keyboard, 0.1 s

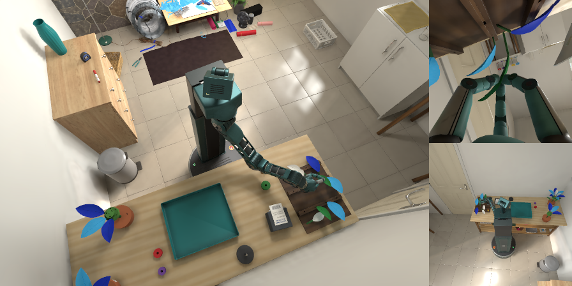R 614 1332 352, 86 37 34, 2 -70 71, 3, tips 0 -10 152, 8 4 152, -9 5 151. Base. Camera 1478, -1 92 40, 100 1 0

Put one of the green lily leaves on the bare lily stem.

> a7 r6 w22 q3 j1 x3 middle 0 -1 1
